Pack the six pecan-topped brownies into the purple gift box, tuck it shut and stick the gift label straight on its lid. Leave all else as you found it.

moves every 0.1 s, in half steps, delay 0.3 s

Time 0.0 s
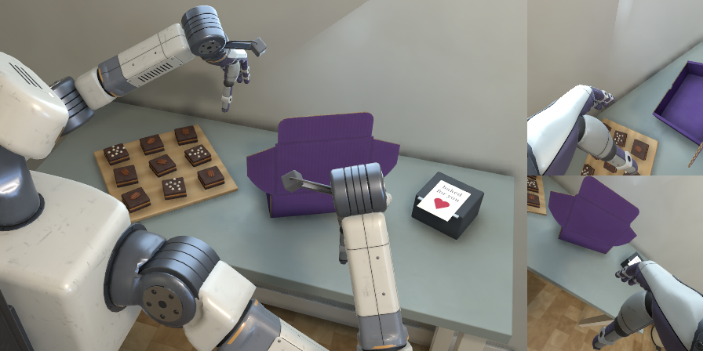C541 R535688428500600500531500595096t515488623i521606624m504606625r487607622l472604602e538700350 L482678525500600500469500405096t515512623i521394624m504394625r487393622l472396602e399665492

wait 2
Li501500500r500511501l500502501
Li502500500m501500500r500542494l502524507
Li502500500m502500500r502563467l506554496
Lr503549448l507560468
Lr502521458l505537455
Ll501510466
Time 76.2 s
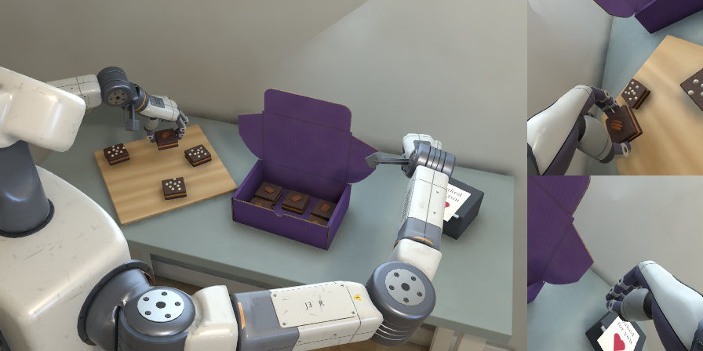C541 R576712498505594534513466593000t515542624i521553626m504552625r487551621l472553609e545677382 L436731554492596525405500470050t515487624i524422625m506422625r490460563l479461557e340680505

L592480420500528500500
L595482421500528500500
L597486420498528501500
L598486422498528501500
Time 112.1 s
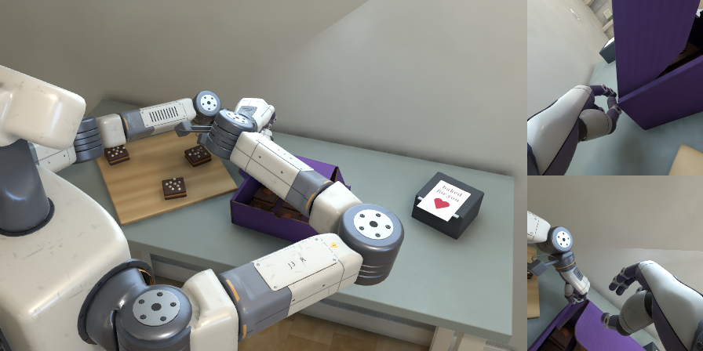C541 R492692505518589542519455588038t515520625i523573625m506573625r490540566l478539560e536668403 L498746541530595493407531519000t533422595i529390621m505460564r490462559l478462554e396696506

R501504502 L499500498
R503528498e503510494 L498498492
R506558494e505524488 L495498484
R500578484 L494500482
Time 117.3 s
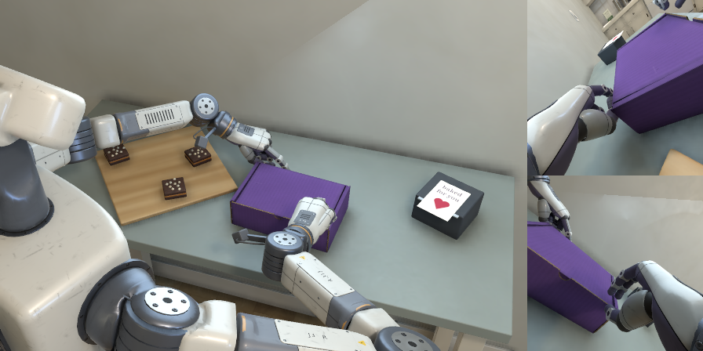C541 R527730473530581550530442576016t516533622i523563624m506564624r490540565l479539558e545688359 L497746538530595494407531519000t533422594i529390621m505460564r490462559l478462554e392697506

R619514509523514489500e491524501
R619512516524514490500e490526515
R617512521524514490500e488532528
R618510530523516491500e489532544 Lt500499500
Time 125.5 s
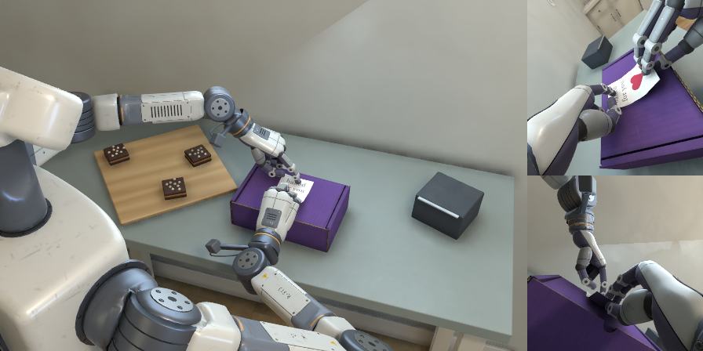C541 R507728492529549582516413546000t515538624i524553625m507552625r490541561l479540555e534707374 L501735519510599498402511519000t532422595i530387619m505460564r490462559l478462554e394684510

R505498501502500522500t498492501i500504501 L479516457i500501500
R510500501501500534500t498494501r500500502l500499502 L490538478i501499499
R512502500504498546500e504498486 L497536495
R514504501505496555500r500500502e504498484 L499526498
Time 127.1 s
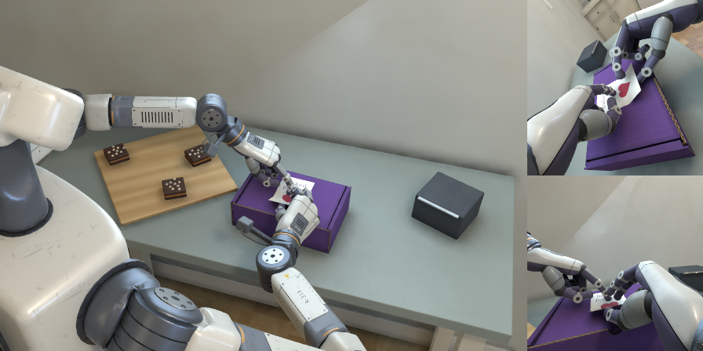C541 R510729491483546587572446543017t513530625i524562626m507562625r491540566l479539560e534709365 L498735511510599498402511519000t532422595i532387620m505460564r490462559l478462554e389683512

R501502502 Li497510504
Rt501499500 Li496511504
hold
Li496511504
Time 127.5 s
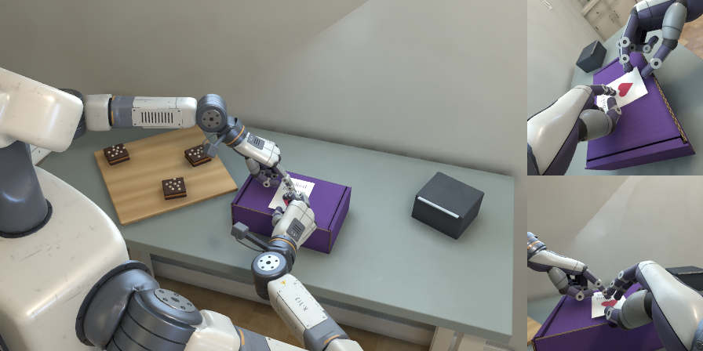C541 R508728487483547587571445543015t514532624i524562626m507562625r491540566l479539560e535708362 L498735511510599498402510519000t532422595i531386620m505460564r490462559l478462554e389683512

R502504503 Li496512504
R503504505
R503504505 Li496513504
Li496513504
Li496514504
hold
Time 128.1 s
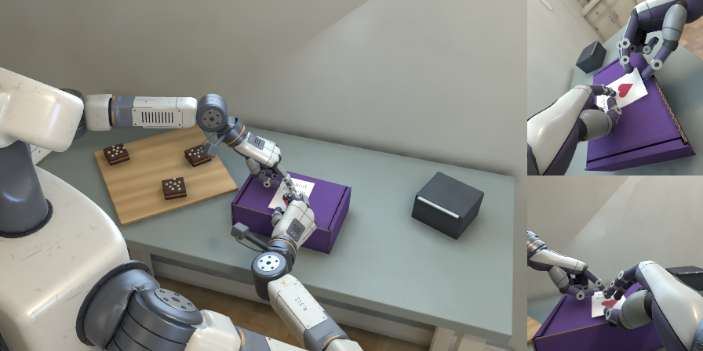C541 R508728487483547587571445544016t515531624i524562626m507562625r491540566l479539560e535709362 L498735510510599498402511519000t532422595i530388620m505460564r490462559l478462554e389683512

Li496514505
R505498497500492500500 L497506502i496515505
R512490486500480500500 L500482496
R527480475500468500500t500488500i500512499m500513500 L497472479
R539470468500460500500t500476500i500524499m500525500 L487478454i498511503
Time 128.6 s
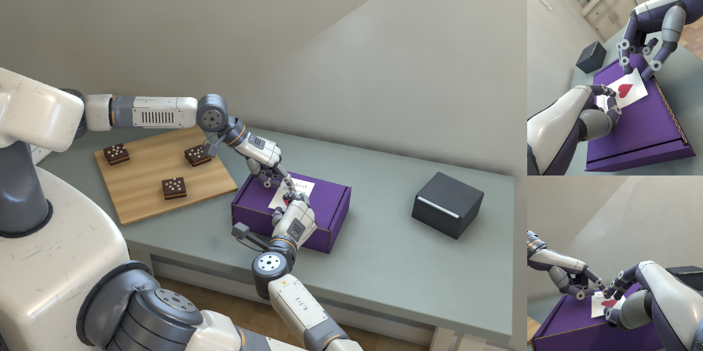C541 R508728487483547587571445544016t515531624i524562626m507562625r491540566l479539560e535709362 L499735510511599498403511520000t532422595i529388621m505460564r490462559l478462554e390683512

R552464467500460500500t500476500i500524500m500524500e502486432 L481492444i501497499
R562464471498462501500e477524437 L482506457i503489497
R569468475498464501500e459556459 L490514478i503488496
R586468480498462501500e461558488 L497530490e497506499
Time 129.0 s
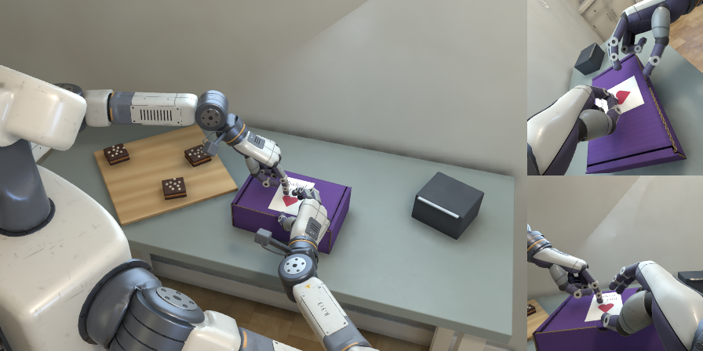C541 R513724482465546581560445558051t515515625i524580625m507580625r491540566l479539560e539703354 L497731505507600499402507519000t532422595i525404626m505460564r490462559l478462554e389681512

R592470483500462500500 L499538498i501497499
R566476489501474502500 L500530500
R529488494 L498524501
hold
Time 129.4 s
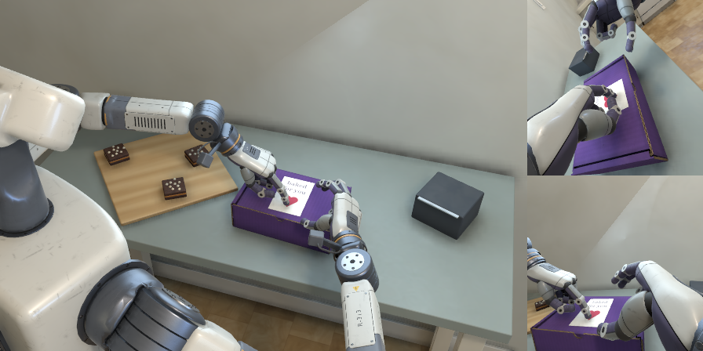C541 R527717477446547570545446571070t515504624i524589625m507589625r491540566l479539560e533709345 L495734500507600499402507519000t532422595i528390621m505460564r490462559l478462554e387681512

R502500503500500500500 Li500503501
hold
Li500504501
R515496498500494500500 L500502500i500504502
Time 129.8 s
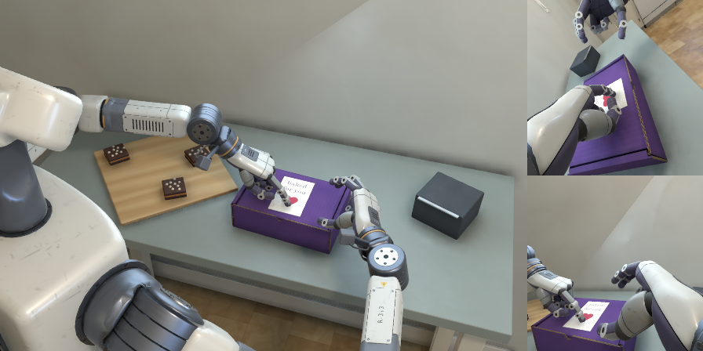C541 R532715476440547565539446574070t515504624i524589625m507589625r491540566l479539560e532712348 L495735501510599498402510519000t532422595i529388620m505460564r490462559l478462554e386682512

R540484493502486499500 L498470501
R565470487502478499500 L487436505
R572460481500478500500 L467410510
R568456478500480500500 L441408514i500499499
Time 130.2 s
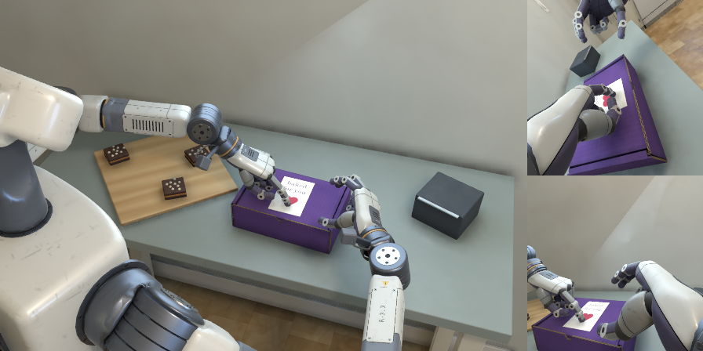C541 R533714476439547564537445575070t515504624i524589625m507589625r491540566l479539560e532711349 L495735500509600498402510519000t532422595i529388621m505460564r490462559l478462554e386682512

R558460477500484500500 L420412517e426454509
R541472483500490500500 L410424521e414456504
R523486491 L403436525i500499500
L400448527
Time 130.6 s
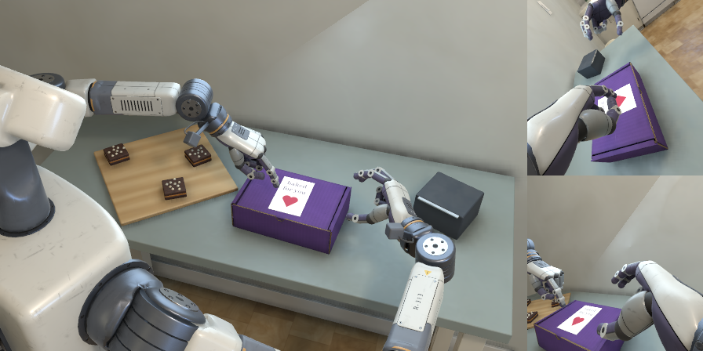C541 R546707472431547555526445579070t515504624i524589625m507589625r491540566l479539560e536707354 L487719502507600499402507519000t532422595i529392622m505460564r490462559l478462554e381676514

L399458525
L421474519
L458488511
hold
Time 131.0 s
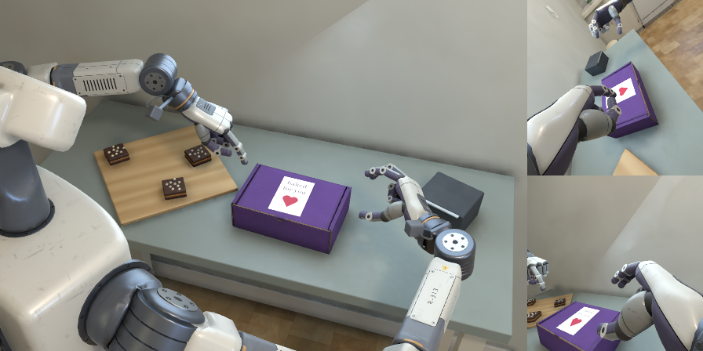C541 R550704470429546553524445580070t515504624i524589625m507589625r491540566l479539560e538704357 L469707507507600499402507519000t532422595i529390621m505460564r490462559l478462554e363669514

hold
hold
hold
hold
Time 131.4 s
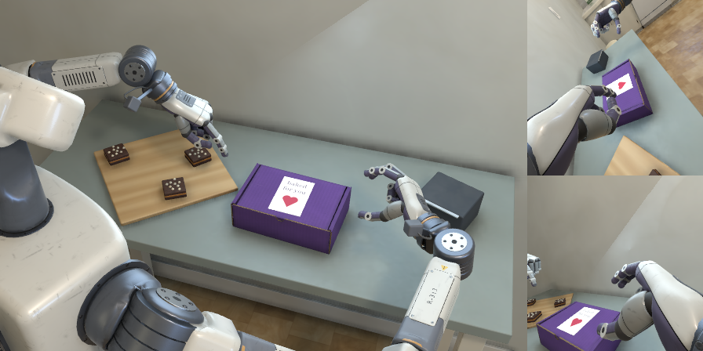C541 R550704470429546553524445580070t515504624i524589625m507589625r491540566l479539560e538704357 L461705509507600499402507519000t532422595i529390621m505460564r490462559l478462554e353668512

R497500499
R497498499
hold
hold
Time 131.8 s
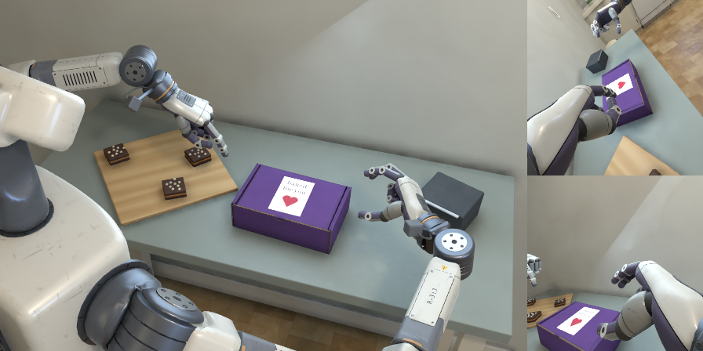C541 R550704470429547553524445580070t515504624i524589625m507589625r491540566l479539560e538704357 L461705509507600499402507519000t532422595i529390621m505460564r490462559l478462554e354668512

R500500500
hold
hold
hold
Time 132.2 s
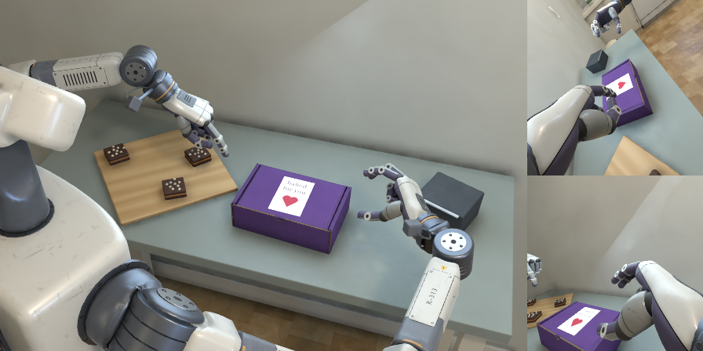C541 R550704470429546553524445580070t515504624i524589625m507589625r491540566l479539560e538704356 L461705509507600499402507519000t532422595i529390621m505460564r490462559l478462554e354668512

hold
hold
hold
hold
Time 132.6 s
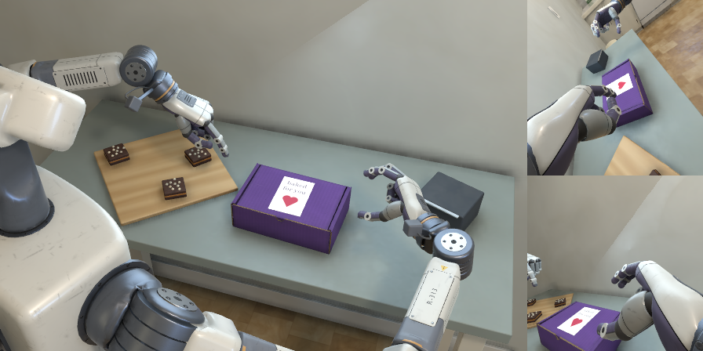C541 R550704470429546553524445580070t515504624i524589625m507589625r491540566l479539560e538704356 L461705509507600499402507519000t532422595i529390621m505460564r490462559l478462554e354668512

hold
hold
hold
hold
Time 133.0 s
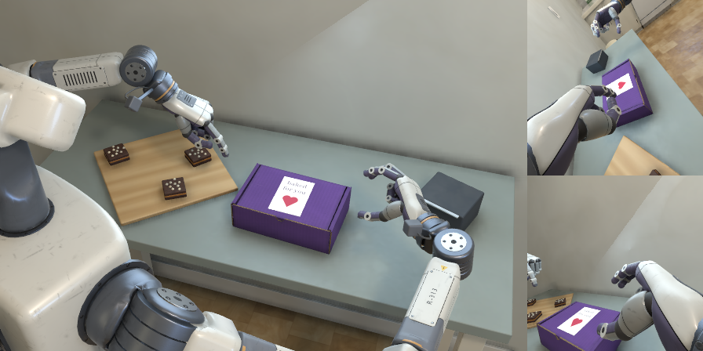C541 R550704470429546553524445580070t515504624i524589625m507589625r491540566l479539560e538704356 L461705509507600499402507519000t532422595i529390621m505460564r490462559l478462554e354668512

done
